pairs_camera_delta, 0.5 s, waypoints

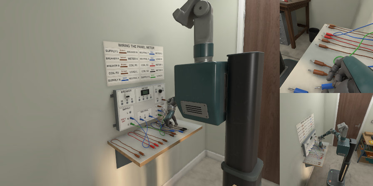R 261 269 1096, 32 91 -25, -80 13 -58, 9, tips 17 30 106, 18 64 107, 6 43 74, -10 40 66, -21 39 59. Base. Camera 474, -6 -99 -15

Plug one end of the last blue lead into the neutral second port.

position x=-16 y=+23 z=+0 rotation rx=+5.1 ry=-9.2 rz=+3.2 grip=+1 thumb thumb_x=+0 thumb_y=-1 thumb_z=+0 index index_x=+0 index_y=+0 index_z=+1 middle middle_x=+0 middle_y=+0 middle_z=+0 ring ring_x=+0 ring_y=+0 ring_z=+0 little little_x=+0 little_y=+0 little_z=+1 | base forward=+0 left=+0 turn_left=+0.0
